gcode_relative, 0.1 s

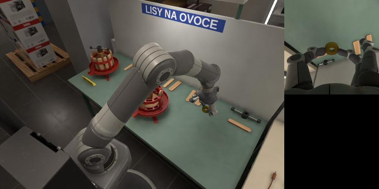R 607 -311 157, 14 -12 -98, 67 74 0, 34, tips 0 -29 158, 30 95 176, 0 28 161, -30 98 175. Base. Camera -100 -361 926, 59 41 -70, 51 -86 -7

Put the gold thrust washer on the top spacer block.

G91 G1 X-1.5 Y18.7 Z9.8 A0.0 B0.1 C-2.3 S19.4
M100 (ring) 0.0 -1.3 0.5
